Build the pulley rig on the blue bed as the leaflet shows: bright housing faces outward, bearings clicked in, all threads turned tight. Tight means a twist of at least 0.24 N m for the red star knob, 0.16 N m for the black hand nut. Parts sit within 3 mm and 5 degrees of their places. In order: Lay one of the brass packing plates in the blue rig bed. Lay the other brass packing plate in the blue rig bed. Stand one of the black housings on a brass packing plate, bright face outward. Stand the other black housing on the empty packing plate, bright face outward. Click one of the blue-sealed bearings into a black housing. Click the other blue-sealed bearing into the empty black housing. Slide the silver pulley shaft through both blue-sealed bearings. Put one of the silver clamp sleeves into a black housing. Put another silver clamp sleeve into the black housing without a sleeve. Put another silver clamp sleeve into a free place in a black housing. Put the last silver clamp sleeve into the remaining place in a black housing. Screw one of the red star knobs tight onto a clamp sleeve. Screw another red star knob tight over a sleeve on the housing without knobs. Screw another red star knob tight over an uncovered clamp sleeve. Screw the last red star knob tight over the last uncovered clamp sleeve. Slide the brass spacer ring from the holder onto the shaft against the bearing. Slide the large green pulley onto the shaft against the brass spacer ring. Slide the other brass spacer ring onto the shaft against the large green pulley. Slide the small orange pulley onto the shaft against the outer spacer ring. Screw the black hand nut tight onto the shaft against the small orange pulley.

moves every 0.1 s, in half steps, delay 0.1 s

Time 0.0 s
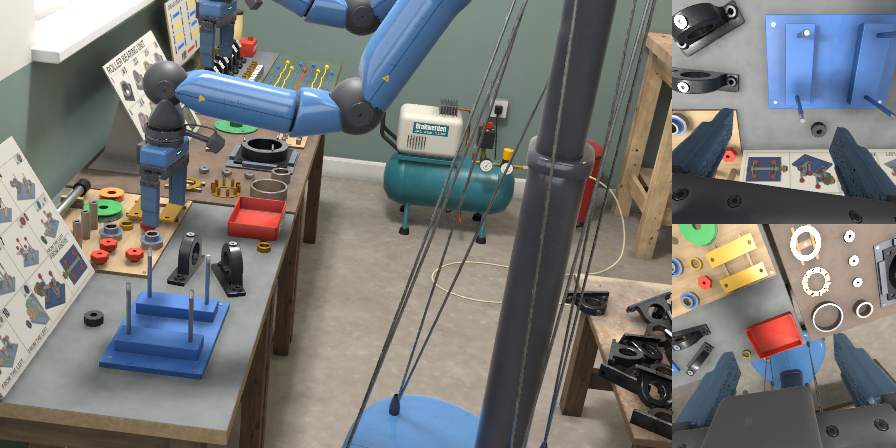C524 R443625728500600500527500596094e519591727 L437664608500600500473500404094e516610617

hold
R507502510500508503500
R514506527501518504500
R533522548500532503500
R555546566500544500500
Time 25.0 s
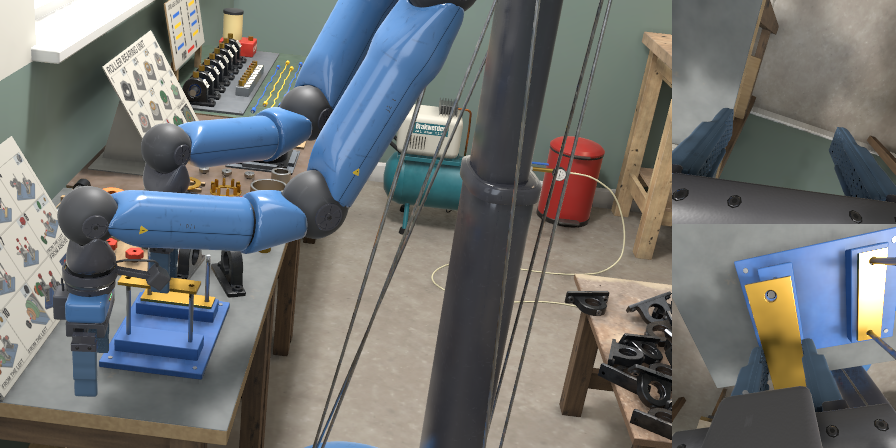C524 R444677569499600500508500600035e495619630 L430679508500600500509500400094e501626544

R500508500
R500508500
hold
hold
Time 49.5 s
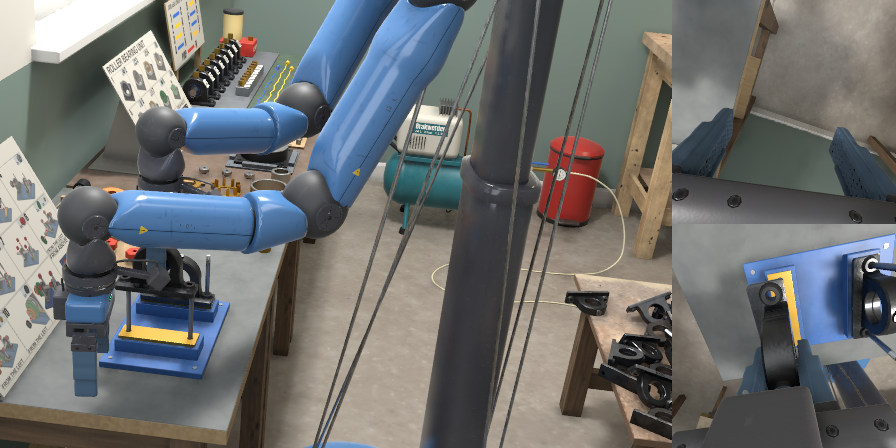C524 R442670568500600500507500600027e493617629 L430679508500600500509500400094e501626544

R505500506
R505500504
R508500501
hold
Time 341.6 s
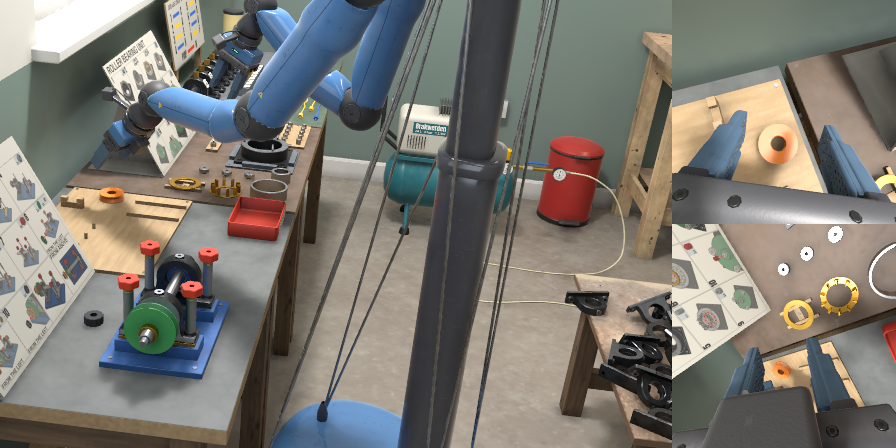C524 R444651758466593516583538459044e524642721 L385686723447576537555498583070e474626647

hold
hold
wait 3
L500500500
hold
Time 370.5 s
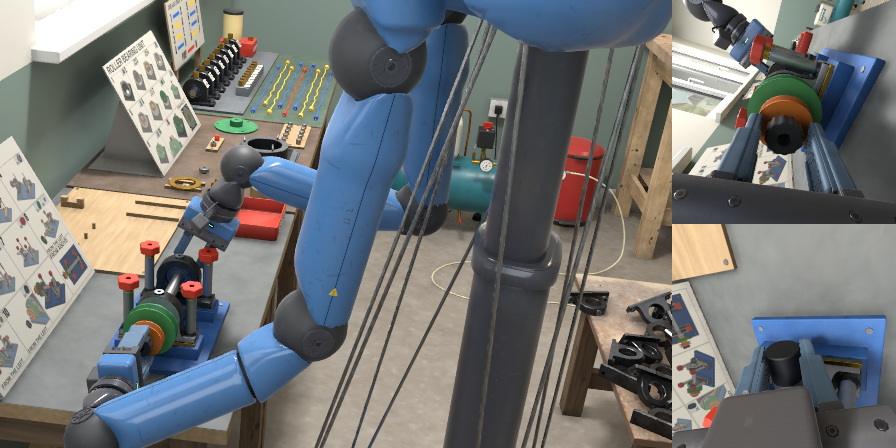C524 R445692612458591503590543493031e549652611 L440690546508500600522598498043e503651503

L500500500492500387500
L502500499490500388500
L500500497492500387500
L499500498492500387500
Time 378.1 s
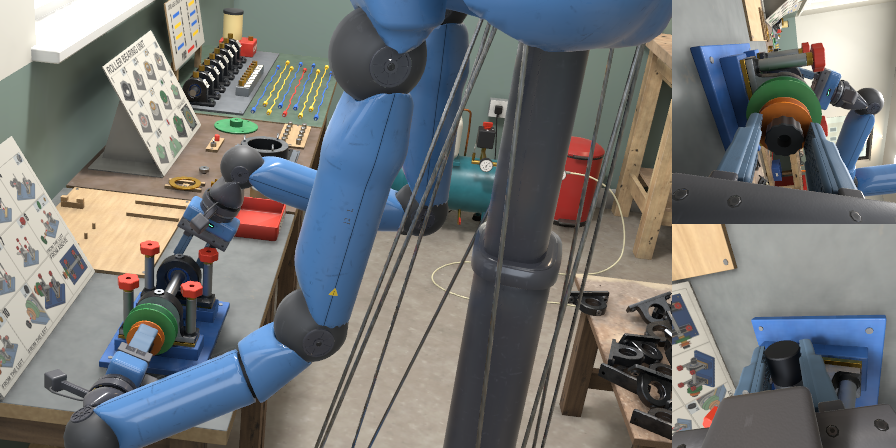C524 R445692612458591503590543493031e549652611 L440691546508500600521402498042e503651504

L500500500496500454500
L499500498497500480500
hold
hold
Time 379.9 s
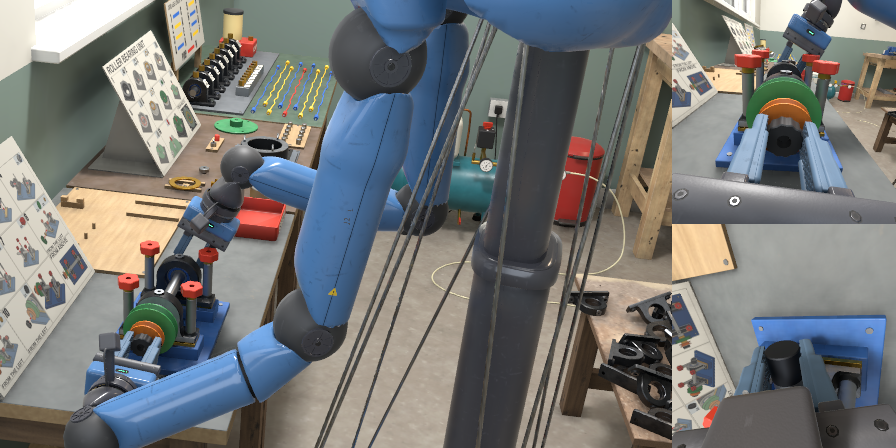C524 R445692612458590503590543493031e549652611 L440690547508500600597521492032e503651504

L499502498508498613500
L499500498508498613500
L497500500508498613500
L497500500508498613500
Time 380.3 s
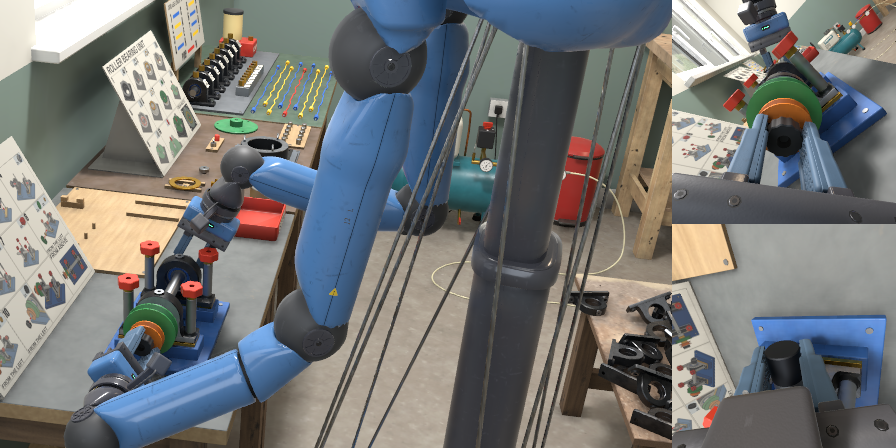C524 R445692612458590503590543493031e549652611 L440690547508500600547588496032e503651504

L497500500509498615500
L497500500509500615500
L497500500508498613500
L497500500508498613500
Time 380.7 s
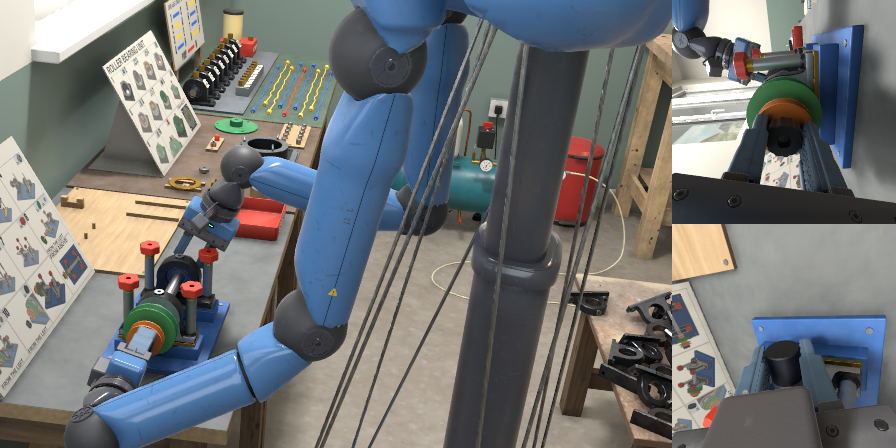C524 R445692612458590503590543493031e549652611 L440690547509500600463593503032e503651504

L497500500508500613500
L499498498508498613500
L499498498508498613500
L499498498508500613500
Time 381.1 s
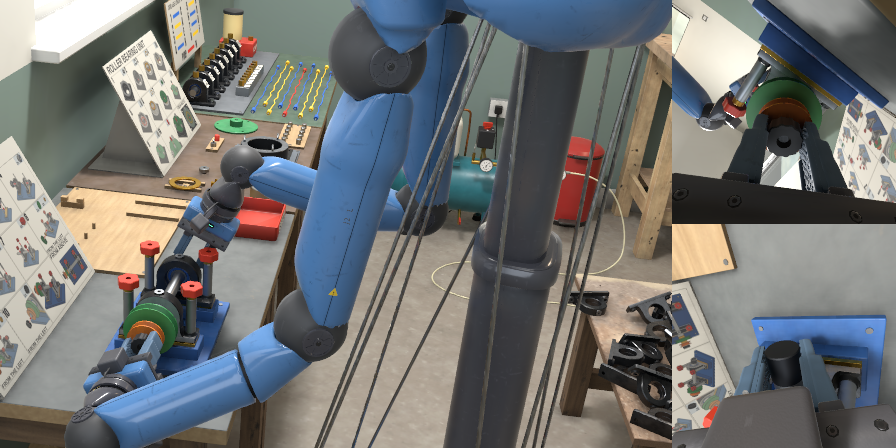C524 R445692612458591503590543493031e549652611 L440691547508500600406532508032e503651504

L499498498508498613500
L499498498509498615500
L499498498509500607511
L499498498507500577500
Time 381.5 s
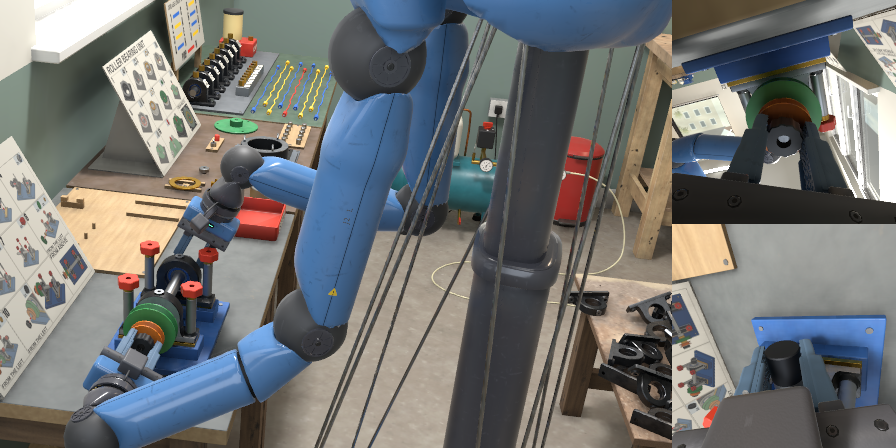C524 R445692612458591503590543493031e549652611 L440691547508500600414449507032e503651504

L499498498503498538500
L499498498498498474500
L502500499493500416500
L502502499493500391500
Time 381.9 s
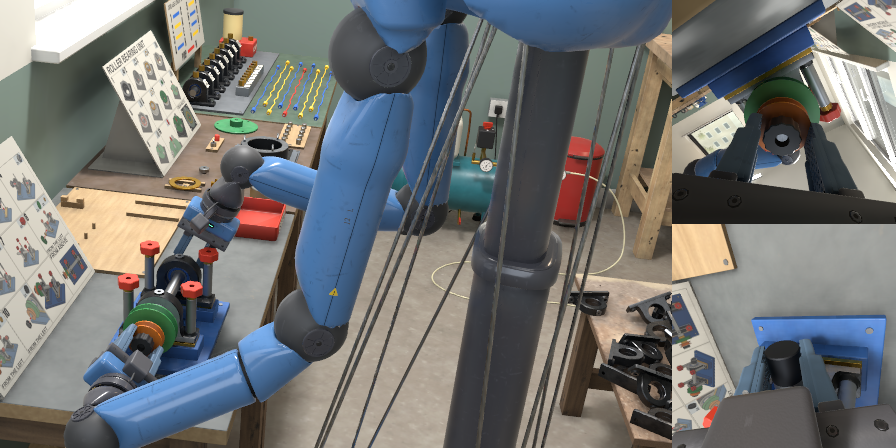C524 R445692612458591503590543493031e549652611 L440690547508500600417444506043e503651504

L500500500492500387500
L500500500492500387500
L500500500492500387500
L502500499492500387500
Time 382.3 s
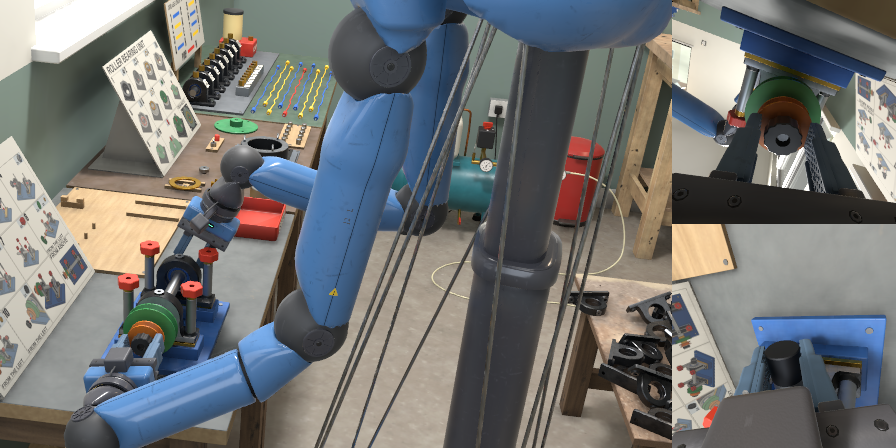C524 R445692612458591503590542493031e549652611 L440690547508500600404527507043e503651504

L502500499492500387500
L500500500492500387500
L500500500492500387500
L499498498492500387500
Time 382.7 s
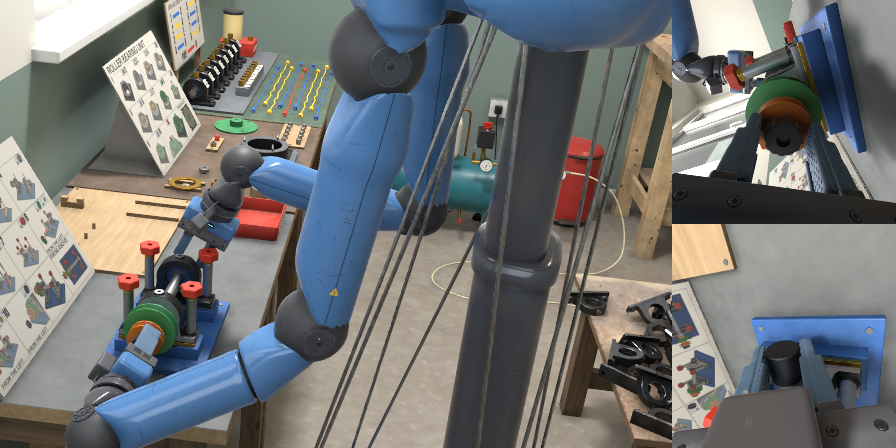C524 R445692612458591503590542493031e549652611 L440691547508500600458591503043e503651504

L499498498492500387500
L500500500492500387500
L502500499492500387500
L502500499492500387500
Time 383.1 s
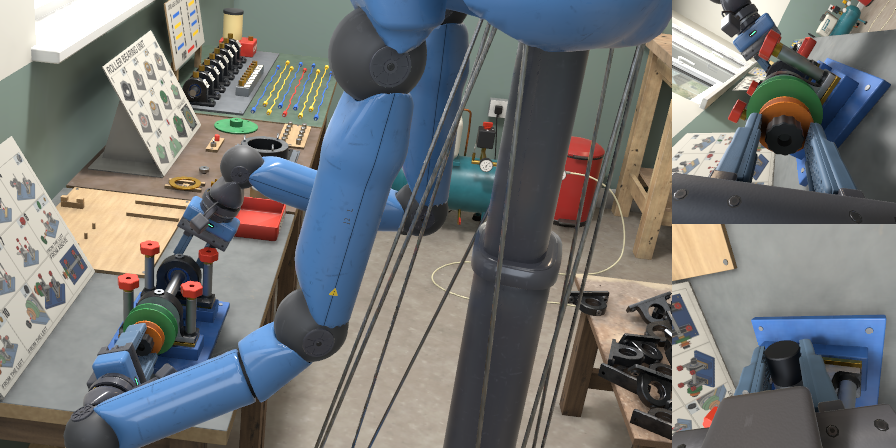C524 R445692612458591503590542493031e548652611 L440690547508500600542591496043e503651504

L500500500492500387500
L500500500492500387500
L499498498492500387500
L499500498492500387500
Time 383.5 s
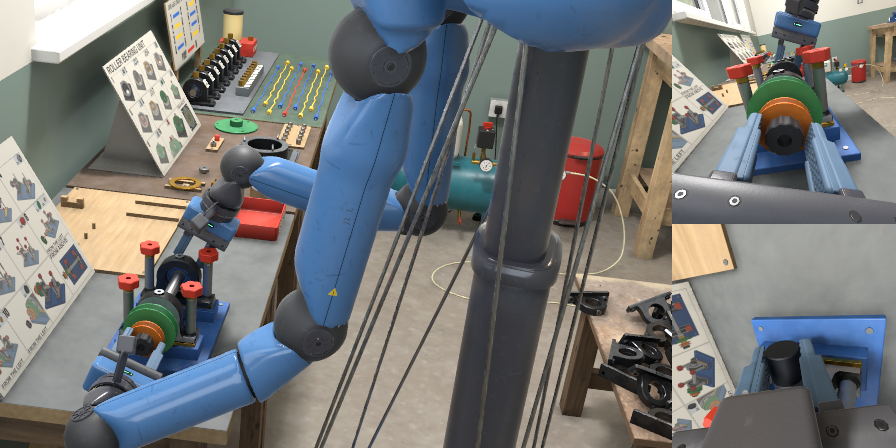C524 R445692612458591503590542493031e548652611 L440690547508500600596526492043e503651504

L500500500492500387500
L502500499492500387500
L502500499492500387500
L500500500490500388500
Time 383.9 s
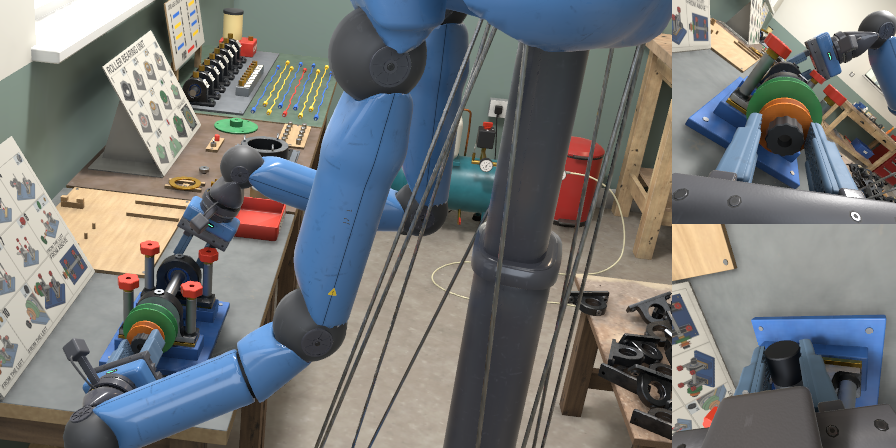C524 R445692612458591503590542493031e548652611 L440691547508500600582444493043e503651504

L500498500490500388500
L500498500492500387500
L500500500493500391485
L499500498494500420500
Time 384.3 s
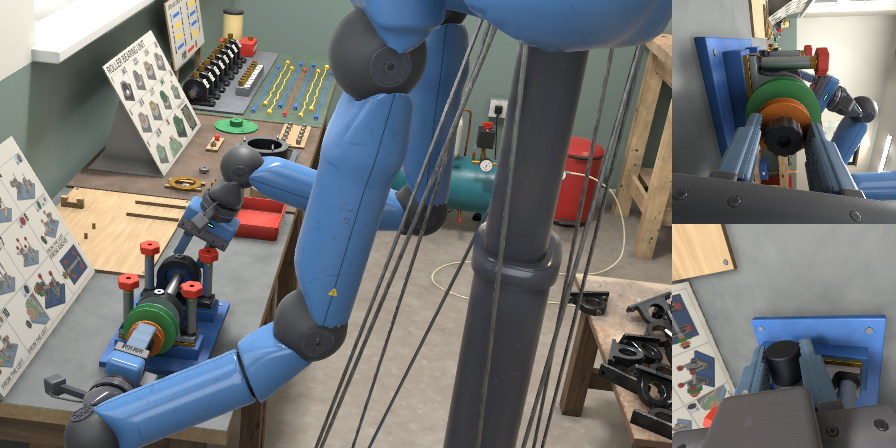C524 R445692612458591503590542493031e548652611 L440690547508500600511401499043e503651504

L500500497497500455500
L502500499499500481500
L500500500
hold
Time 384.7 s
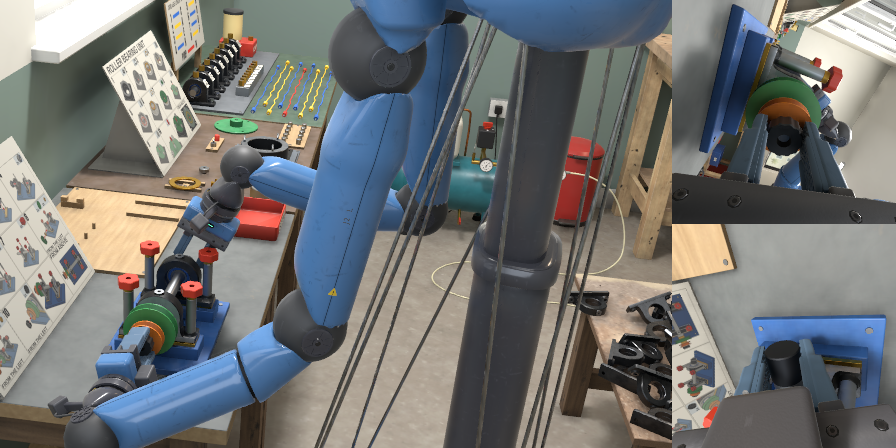C524 R445692612458591503590542493031e548652611 L440690547508500600480402501032e503651504

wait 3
L500500500503500548500
L500500500507500594500
L500500500508500610500
L500500500508498613500
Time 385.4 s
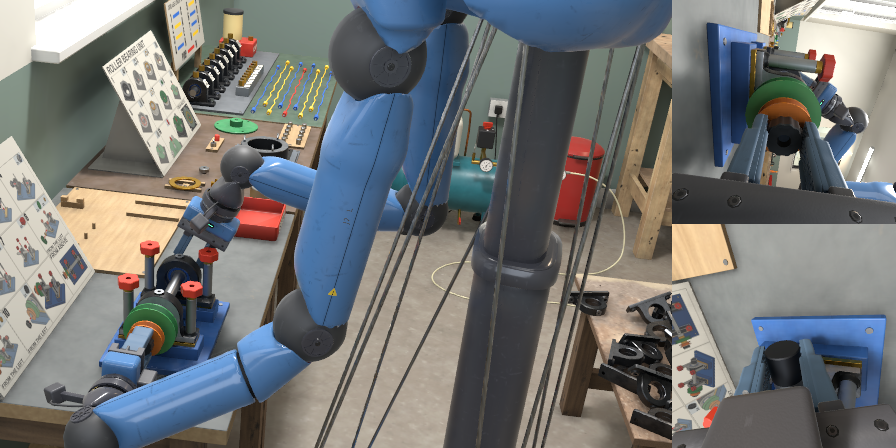C524 R445692612458591503590542493031e549652611 L440690547508500600516401498032e503651504

L500500500508498613500
L500500500508500613500
L500500500508500613500
L500500500508498613500
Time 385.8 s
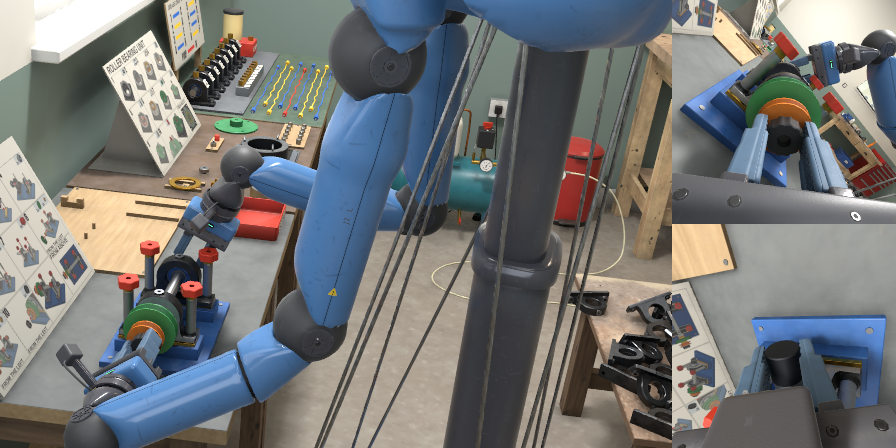C524 R445692612458591503590543493031e549652611 L440690547509500600585448492032e503651504

L500500500508498613500
L498500501508498613500
L498500501508498613500
L498500501508498613500
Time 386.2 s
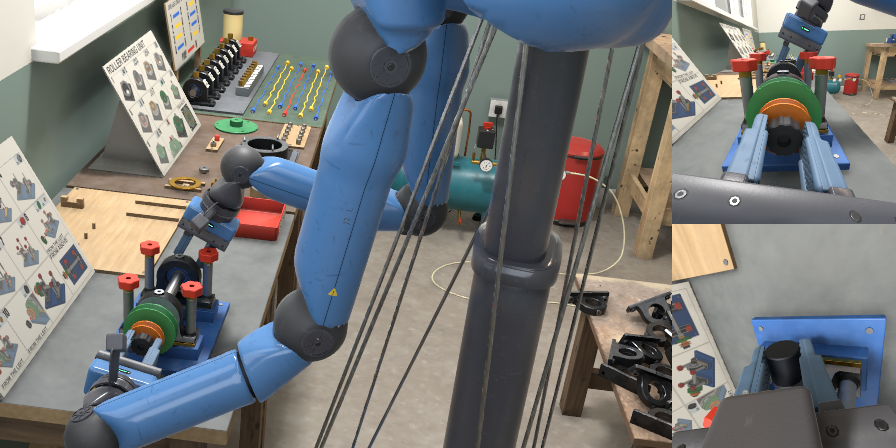C524 R445692612458591503590543493031e549652611 L440690547509500600595531492032e503651504

L498500501509498615500
L498500501509498615500
L498500501508498613500
L498500501508498613500
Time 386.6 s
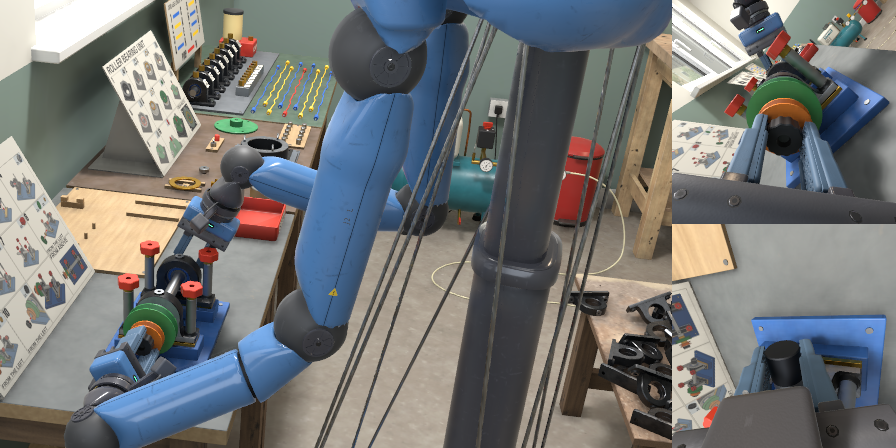C524 R445692612458590503590543493031e549652611 L440690547508500600537593497032e503651504

L498500501508500613500
L498500501508500613500
L498500501508498613500
L498500501508498613500
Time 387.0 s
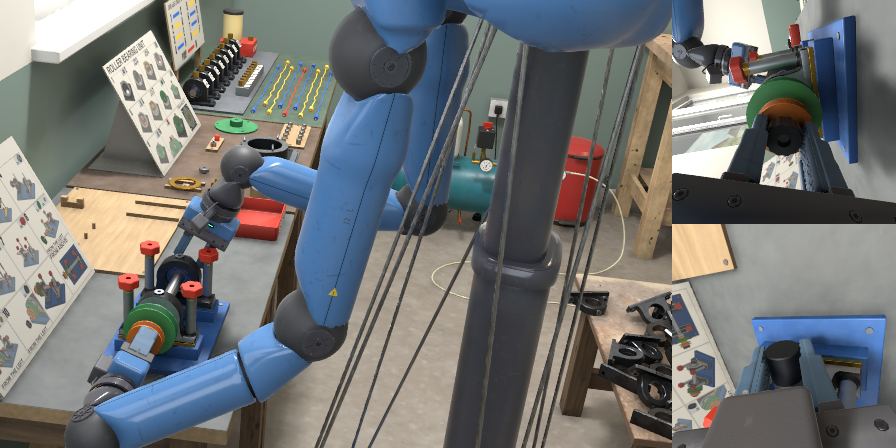C524 R445692612458591503590543493031e549652611 L440690547508500600454589504032e503651504

L498500501508500613500
L498498501509500615500
L498498501509498615500
L498498501508498613500
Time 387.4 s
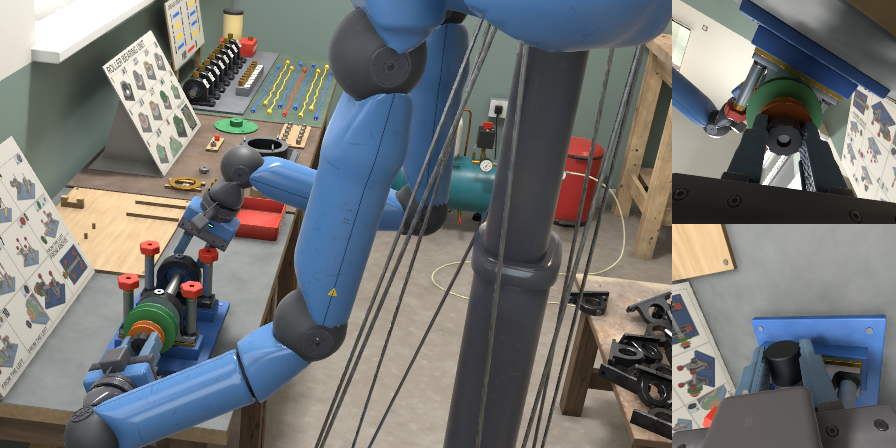C524 R445692612458590503590543493031e549652611 L440691547509500600403522509032e503651504

L498498501508498613500
L500498500509498607510
L500498500506500580500
L500498500503500538500
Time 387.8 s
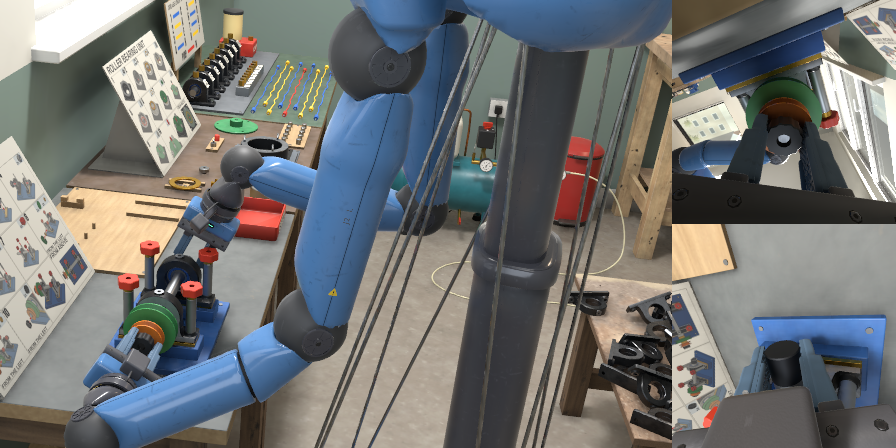C524 R445692612458590503590543493031e549652611 L440691547508500600420441507032e503651504

L500500500499498471500
L500500500494498413500
L500500500492500390500
L500500500492500384500
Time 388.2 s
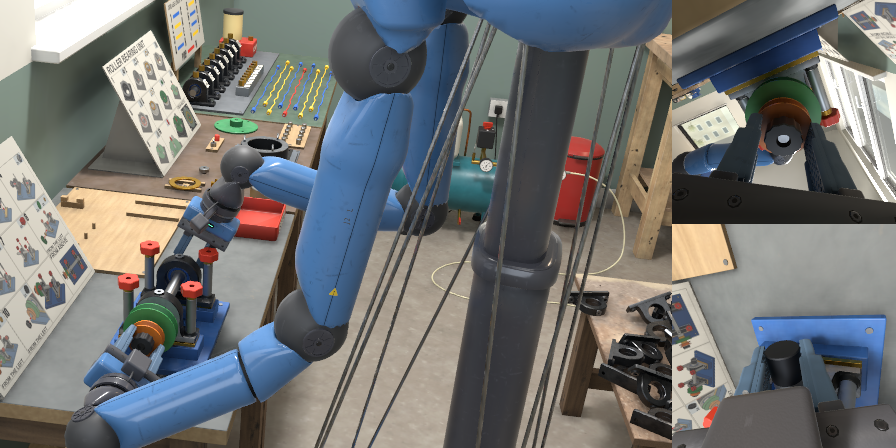C524 R445692612458591503590543493031e549652611 L440690547508500600412454507042e503651504

L500500500492500384500
L502500499491500385500
L502500499491502385500
L500500500492500384500
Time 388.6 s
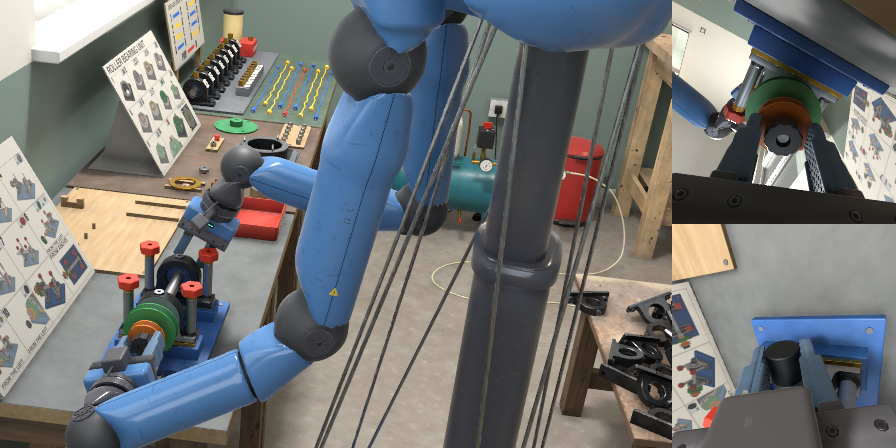C524 R445692612458591503590542493031e549652611 L440690547508500600408539507042e503651504

L499498498492500384500
L499498498492500384500
L500500500491500385500
L500500500491500385500
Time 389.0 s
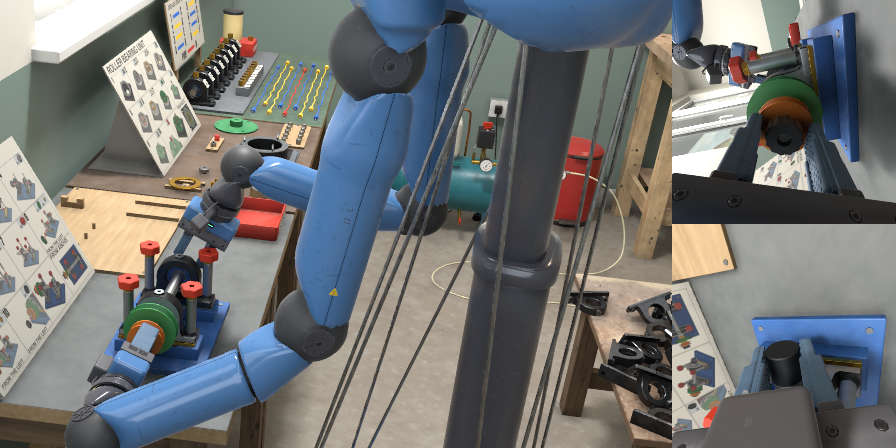C524 R445692612458591503590542493031e549652611 L440690547508500600472596502042e503651504

L500500500492500384500
L500500500492500384500
L502500499492500384500
L500498497493500391460
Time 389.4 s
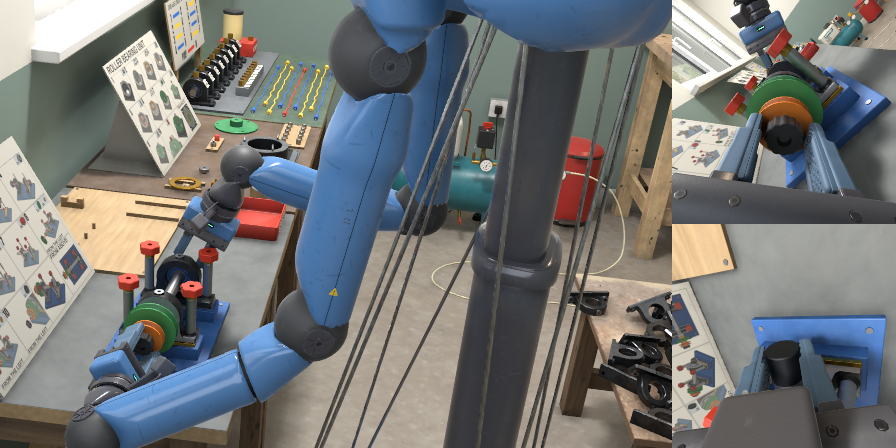C524 R445692612458591503590542493031e549652611 L440691547508500600557582496042e503651504

L499500498494500420460
L500500500496500454460
L500500500499500478500
L500500500501500502463
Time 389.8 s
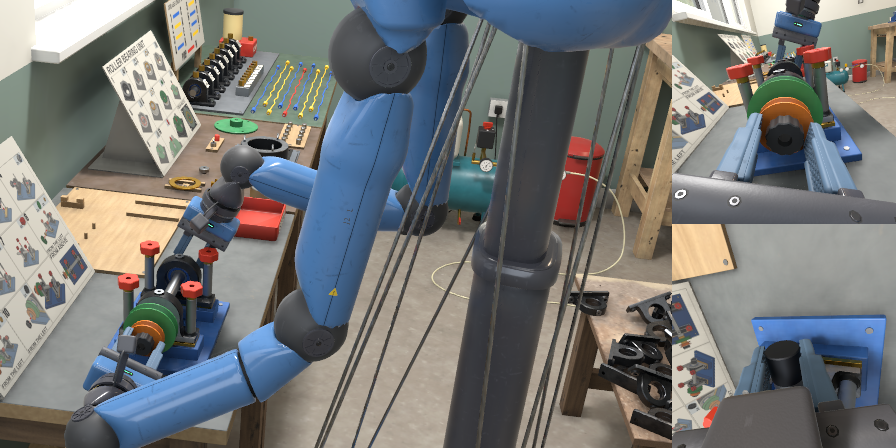C524 R445692612458591503590542493031e549652611 L440690547508500600594534492037e503651504

L500498500503500542500
L500498500506500580500
L500498500508500596500
L500500500507500599500
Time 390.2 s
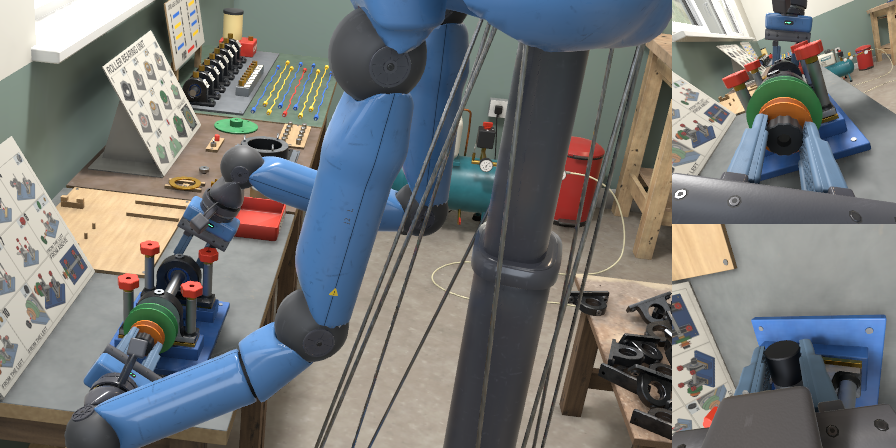C524 R445692612458591503590542493031e549652611 L440691547508500600580560493032e503651504

L500500500507500599500
L500500500507500599500
L500500500507500599500
L500500500507500599500
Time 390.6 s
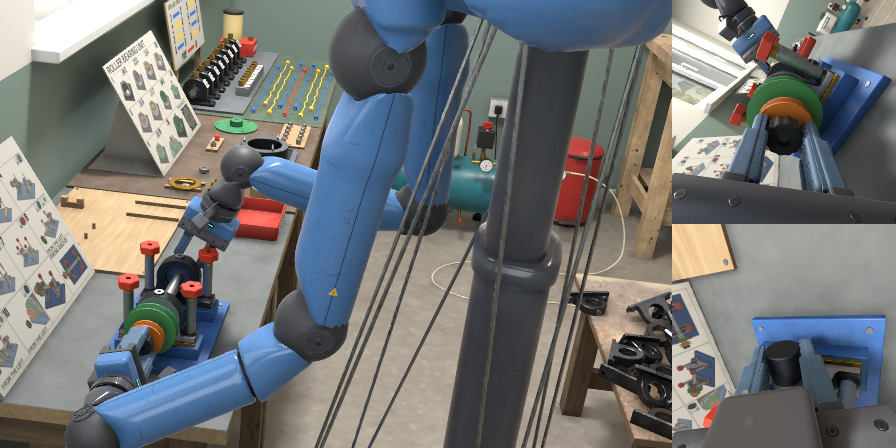C524 R445692612458591503590543493031e549652611 L440690547508500600517598499032e503651504

L500500500507500599500
L500500500506500597500
L500500500506498597500
L500500500506498597500
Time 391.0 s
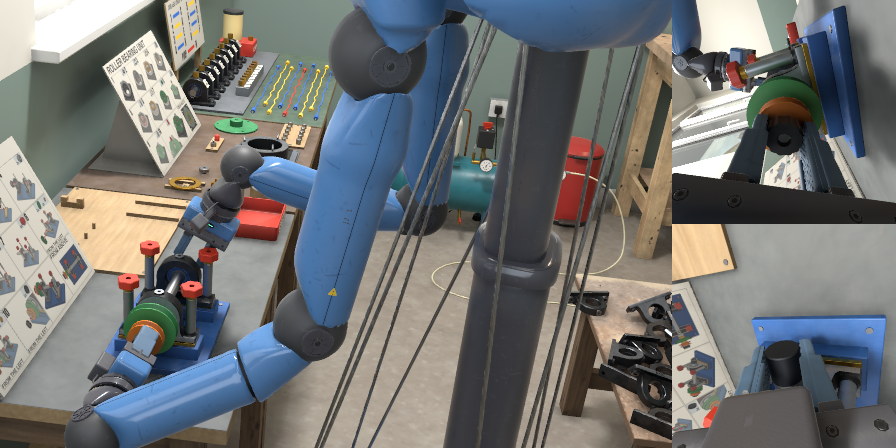C524 R445692612458591503590543493031e549652611 L440690547509500600446584505032e503651504

L500500500504498581500
L500500500504498559500
L500500500502498533500
hold
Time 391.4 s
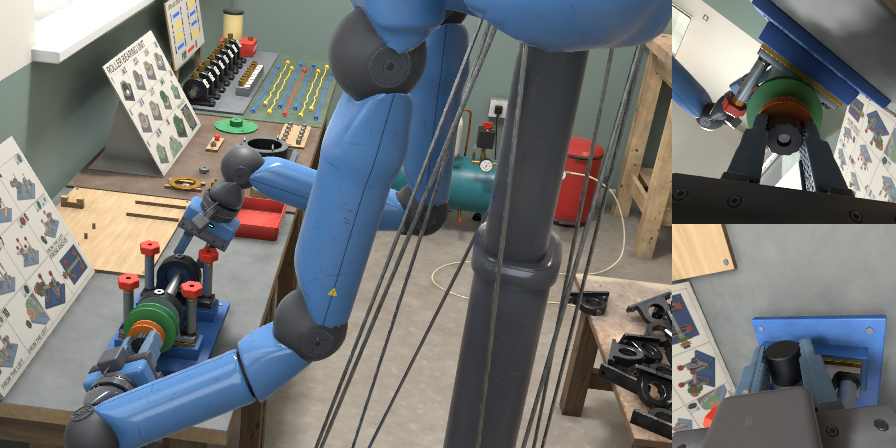C524 R445692612457590503590543493031e549652611 L440690547509499600408538508032e503651504

hold
R500500500500500500500
hold
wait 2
R500500500500500500517 L499500498498498501515
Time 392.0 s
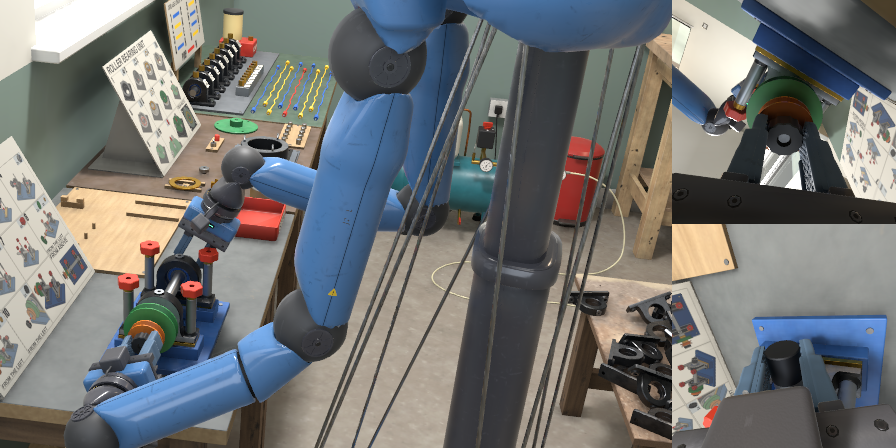C524 R445692612457590503590543493031e549652611 L440690547509499600406534508032e503651504

hold
hold
hold
hold
hold
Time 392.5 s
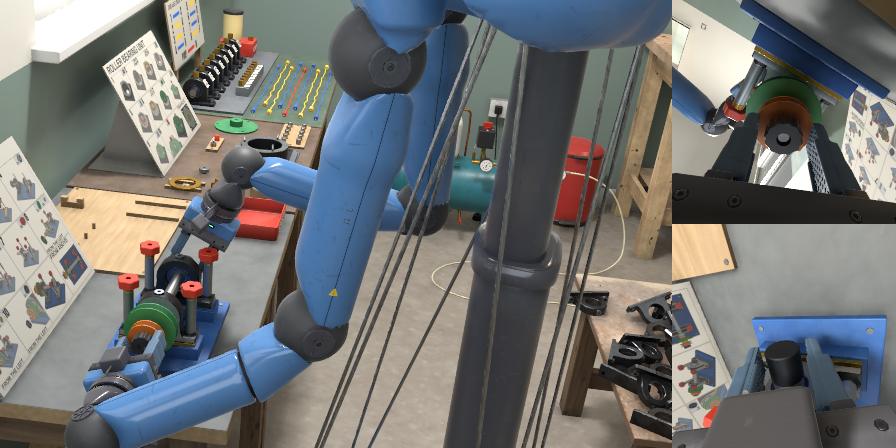C524 R445692612457590503590543493048e549652611 L440690547508500600406533508047e503651504

R500498500
R504488499500500497500 L500500490
R510478500 L498498474
R513468521 L496474464
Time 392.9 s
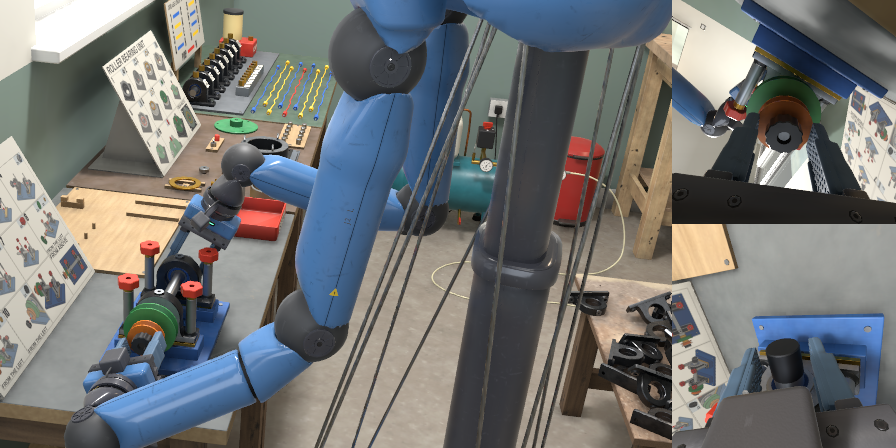C524 R445691612458591503590542493048e549652611 L440690546508500600406533507047e503651504

R513462552500498500512 L498442460500500500512
R506472582 L501414474
R497490601500500500500 L501396494
R495496588 L501410502
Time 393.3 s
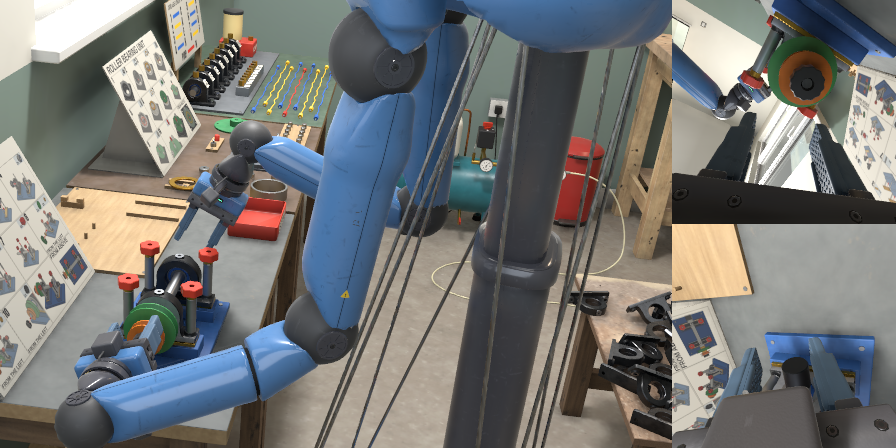C524 R447684626458591503590542493051e548652610 L440676539507501600406533507059e507651504

R496494560 L499436498
R498496528 L498466497
R500498507 L500488497503502500500
hold
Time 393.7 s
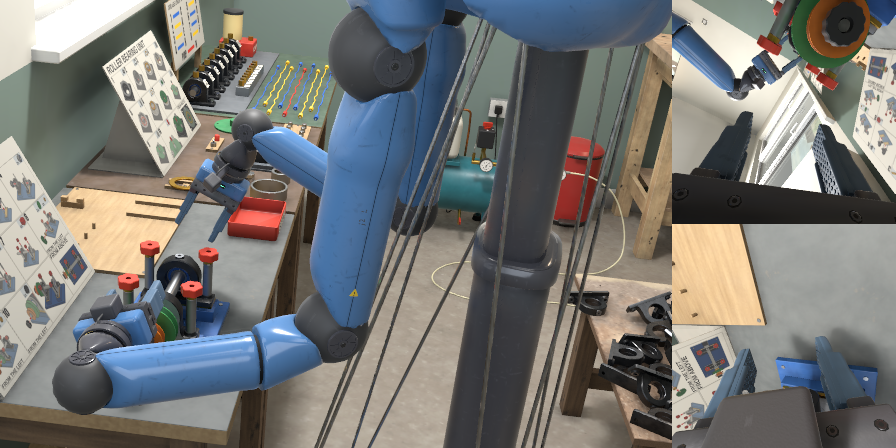C524 R446684637458591503590542493060e544652610 L439664539508501600406534507059e510652505

L500498500
hold
hold
hold
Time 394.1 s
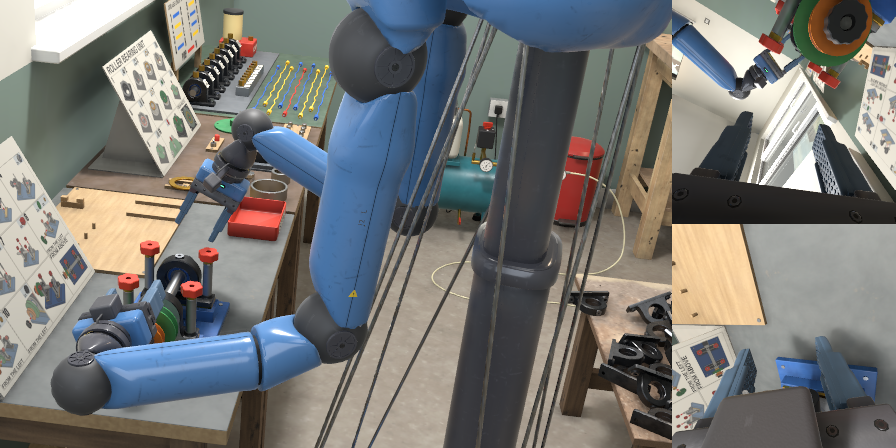C524 R446684637458591503590542493060e544652610 L439664538508500600406533508059e510652505

R501500502
hold
hold
R500500500
hold
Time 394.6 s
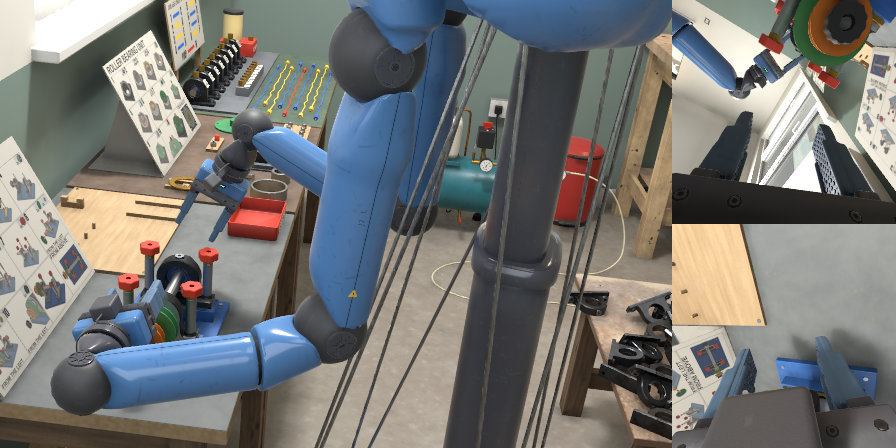C524 R447684637458591503590542493060e544652610 L439664538508500600406533508059e510652505

hold
hold
hold
hold
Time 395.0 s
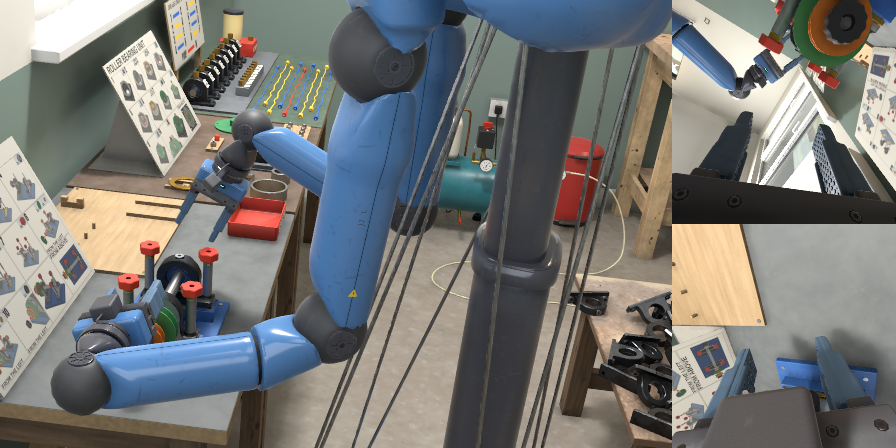C524 R446684637458591503590542493060e544652610 L439664539508500600406533508059e510652505

hold
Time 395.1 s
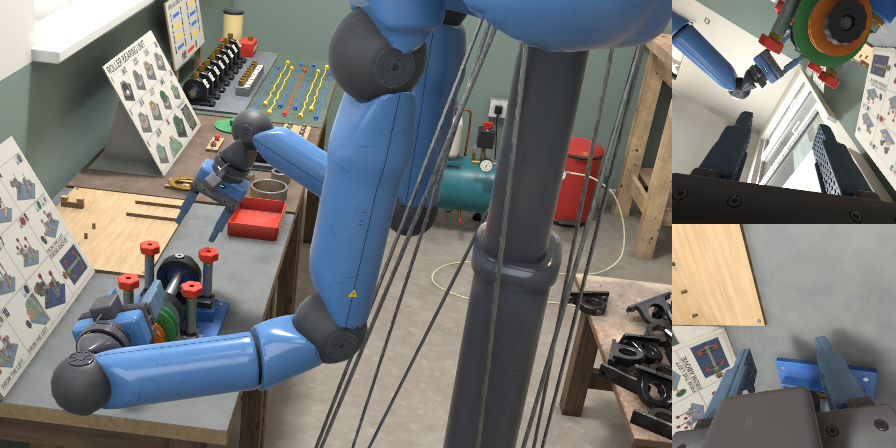C524 R446684637458591503590542493060e544652610 L439664538508500600406533508059e510652505

hold
hold
R500500500
done
